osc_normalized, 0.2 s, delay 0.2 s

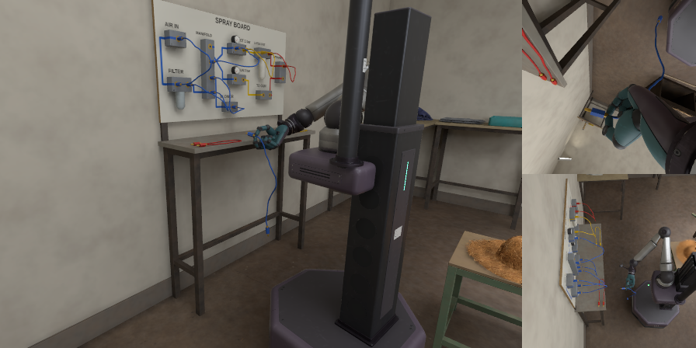R 378 100 835, 21 95 25, -3 26 -97, 0, tips 16 37 106, 19 53 108, 7 45 63, -10 43 56, -22 42 51. Base. Camera -502 873 996, 71 -66 -25, -68 -74 2

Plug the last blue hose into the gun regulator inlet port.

[-0.006, 0.001, 0.117, 0.000, 0.000, 0.000, 1.00, 0.000, 0.000, 0.000, 0.000, 0.000, 0.000, 0.000, 0.000, 0.000, 0.000, 0.000, 0.000, 0.000, 0.000, 0.000, 0.000, 0.000, 0.000]
